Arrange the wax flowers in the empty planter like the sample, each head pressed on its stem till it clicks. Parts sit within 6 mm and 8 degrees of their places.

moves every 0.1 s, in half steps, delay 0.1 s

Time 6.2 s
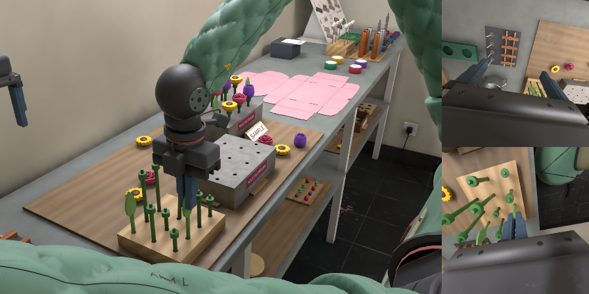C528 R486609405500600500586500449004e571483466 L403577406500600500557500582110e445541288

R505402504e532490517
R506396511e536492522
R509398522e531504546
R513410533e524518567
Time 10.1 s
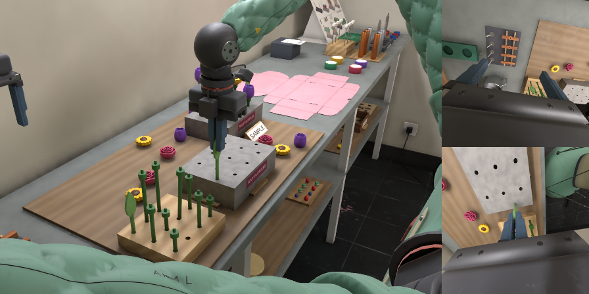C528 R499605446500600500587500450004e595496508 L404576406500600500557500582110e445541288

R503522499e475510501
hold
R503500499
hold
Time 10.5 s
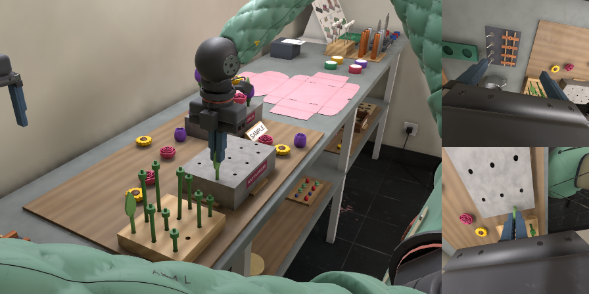C528 R499609445500600500587500450004e594496507 L404576406500600500557500582110e445541288

hold
R502498501500500500516
hold
hold
hold
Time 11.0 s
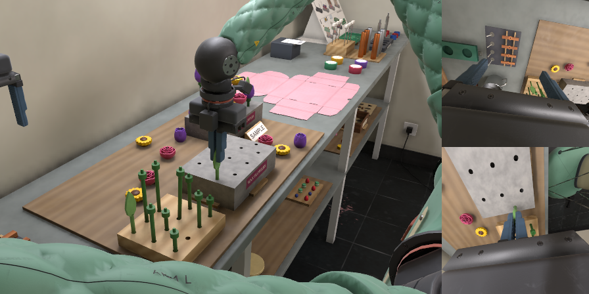C528 R499609445500600500587500450019e593496507 L404576406500600500557500582110e445541288

hold
hold
hold
R503498499
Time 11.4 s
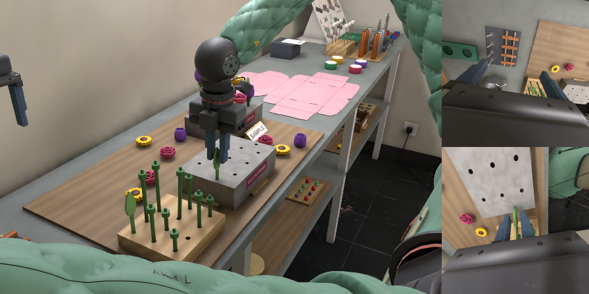C528 R499609446500600500587500450020e594496507 L404576406500600500557500582110e445541288

hold
R503494499 L502496496
R504482502 L495494487
R504464502 L488490470
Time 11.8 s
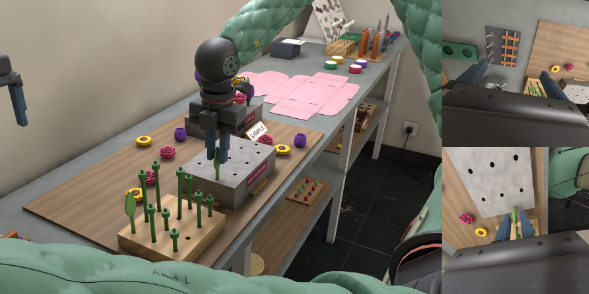C528 R499609445500600500587500450020e594496507 L403576406500600500557500582110e445541288

R504442500 L476484447
R499428497500500500508e515492496 L471480431e505514465
R492428489e503490488 L471480431e506512468
R480442477e481492480 L477484445e504510478
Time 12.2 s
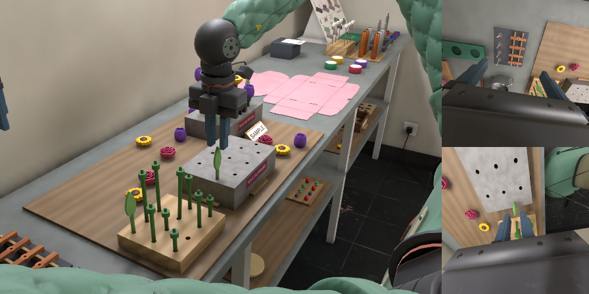C528 R499599445500600500587500450020e598494507 L399574396500600500557500582110e446543281

R457456460e449492467 L484488464
R436466443e422494454 L490492480
R428478433e409498448
R427488430e407502445
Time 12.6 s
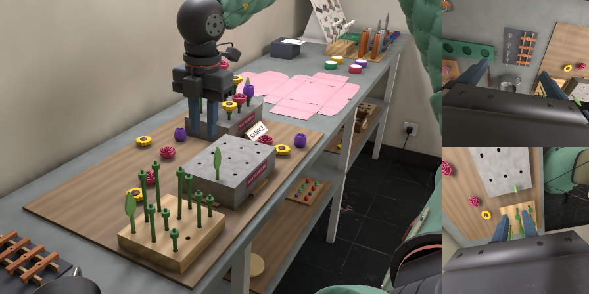C528 R488588435500600500587500450028e588491497 L394572387500600500557500582110e448544275

R427498430e403508443
R428504428e401514442
R426516427e398520441
R431526434e403526443
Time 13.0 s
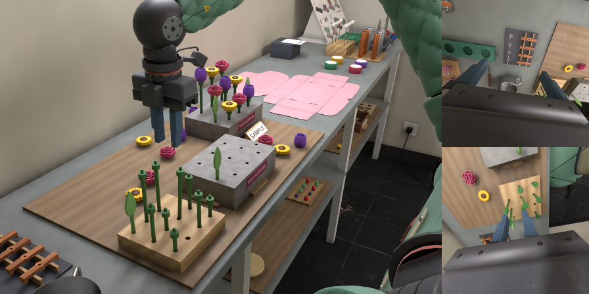C528 R474588422500600500587500450028e575491488 L394572387500600500557500582110e448544275

R441538443e412530452
R456542457
R474538475
R492530489
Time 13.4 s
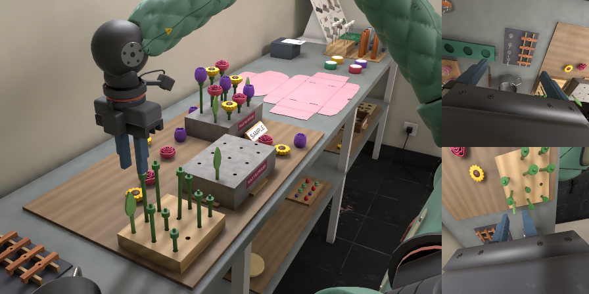C528 R460597409501600500587500450028e557496477 L394572387500600500557500582110e448544276

R499518497
R503508499
L503496499
hold
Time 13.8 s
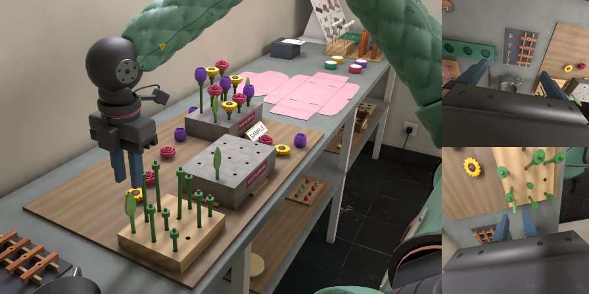C528 R460601409500600500587500450028e556497476 L394572387500600500557500582110e448544276

hold
hold
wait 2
L506494501
L506492501
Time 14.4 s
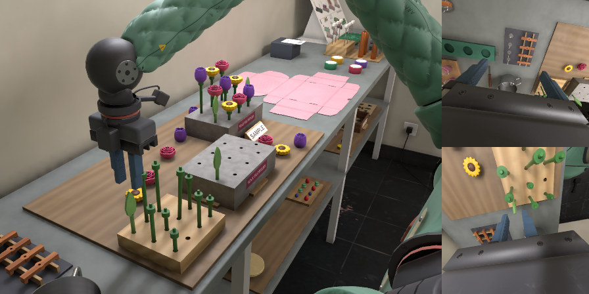C528 R459601409500600500587500450028e556497476 L394572387500600500557500582110e448544276

hold
hold
hold
R502510501500502500500
R502526501
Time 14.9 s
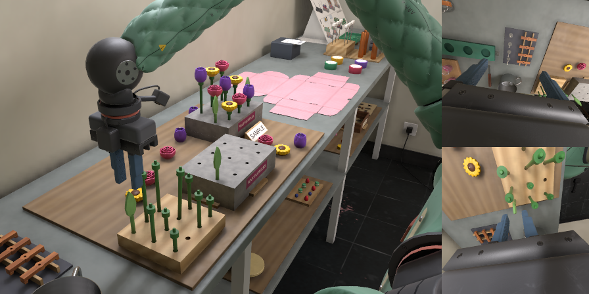C528 R459601409500600500587500450028e556497476 L395571387500600500557500582110e448544276

R504542502e470522497
R504548502e469524496
R504540502e470522497
R503524499e476520500
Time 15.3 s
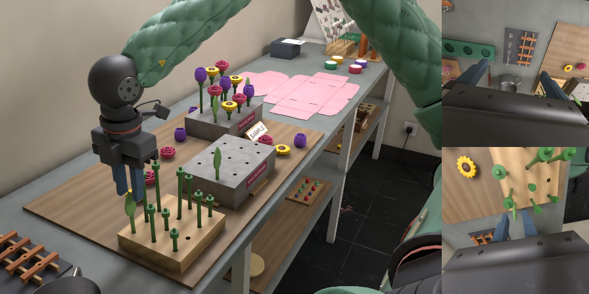C528 R459609409500600500586500450028e553499476 L395571387500600500557500582110e448544276

Re480516500
R504502500
hold
R502498501500500500472
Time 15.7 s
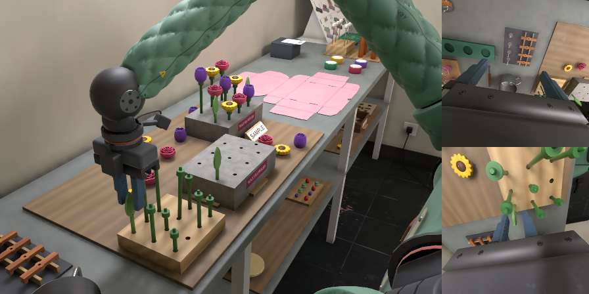C528 R460613409500600500586500450028e551500476 L395571387500600500557500582110e448544276

hold
hold
hold
hold
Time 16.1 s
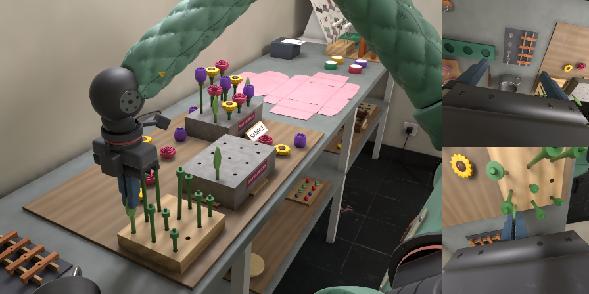C528 R459613409500600500586500450004e551500476 L395571387500600500557500582110e448544276

hold
R504482502
R504464502
R504436500e510492502
R508414502e520484500
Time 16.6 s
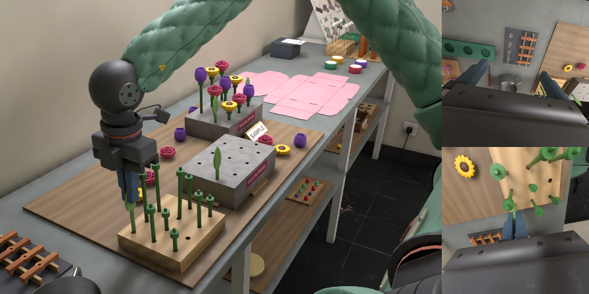C528 R459608409500600500586500450004e553499476 L395571387500600500557500582110e448544276

R516396503e531478504
R527394508e538478509
R542396513e548476516
R557406520e556476522
